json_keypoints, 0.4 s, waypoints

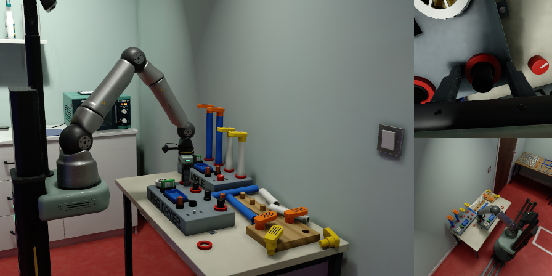R 501 59 74, -1 1 -100, 27 96 1, 61. Base. Camera -244 -1531 662, 46 86 -22, 88 -47 2
{"arm": {"points": [501.2, 57.8, 193.7, 489.8, 19.9, 73.4, 511.4, 97.6, 73.9]}, "base": [0.0, 0.0, 0.000]}

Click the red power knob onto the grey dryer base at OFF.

{"arm": {"points": [513.7, 59.2, 216.9, 503.2, 21.2, 96.6, 525.1, 98.8, 97.2]}}
